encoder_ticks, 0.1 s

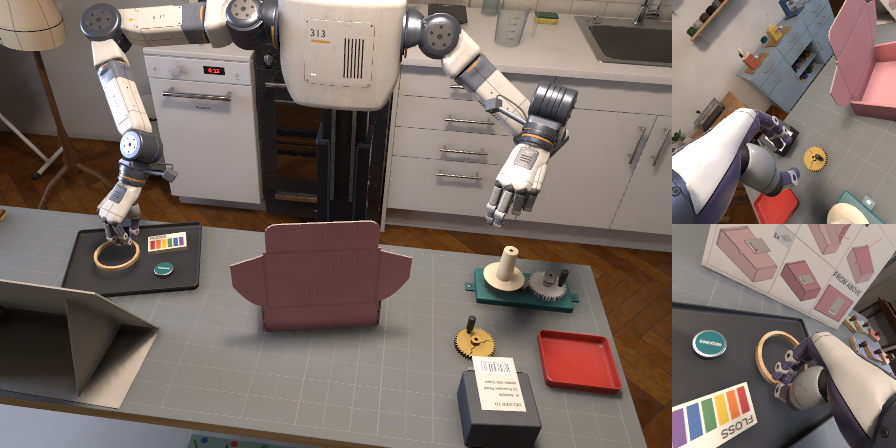R joints 55 85 -92 115 25 -48 88, 440 -449 907, 0 0 -100, 91 -41 0, 1, tips 15 35 124, 24 50 125, 6 53 125, -11 43 56, -22 42 51. L joints 20 51 9 116 67 -90 -4, 501 361 1132, 8 -4 -100, -90 42 -9, 35, tips 16 -22 124, 24 -72 125, 7 -72 125, -10 -40 66, -22 -39 59. Torso joints 802. Base. Camera 1390 143 1802, -77 -8 -63, -13 99 2
2678,3016,1000,3360,2332,1497,3048,1,15,35,124,24,50,125,6,53,125,-11,43,56,-22,42,51,2278,2625,2152,3364,2811,1022,2003,35,16,-22,124,24,-72,125,7,-72,125,-10,-40,66,-22,-39,59,802,0,0,2048

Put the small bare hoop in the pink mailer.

2706,3014,1024,3409,2395,1529,2879,0,18,57,116,21,40,121,5,43,120,-11,44,55,-22,42,51,2279,2625,2151,3364,2810,1023,2003,35,16,-22,124,24,-71,125,7,-72,125,-10,-40,65,-21,-39,58,802,0,0,2048
